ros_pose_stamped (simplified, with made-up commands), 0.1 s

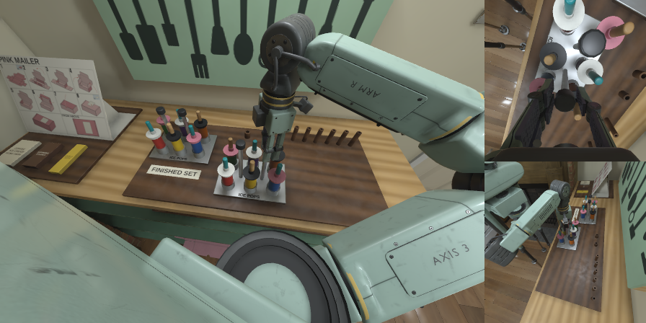R 528 102 180, 0 0 -100, 76 65 0, 36. Base. Head 26 52. Camera 224 33 514, 55 27 -79, 44 -90 0
pose: {position: {x: 0.5277, y: 0.1017, z: 0.1802}, orientation: {x: -0.420, y: -0.908, z: -0.001, w: 0.002}}
gripper: {position: 0.0360}
base: {forward: 0.0000, left: 0.0000, turn_left: 0.000}
head: {pan: 0.454, tilt: 0.907}

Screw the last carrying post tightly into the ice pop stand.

pose: {position: {x: 0.5268, y: 0.1021, z: 0.1804}, orientation: {x: -0.183, y: -0.983, z: 0.000, w: 0.002}}
base: {forward: -0.0001, left: 0.0000, turn_left: 0.000}
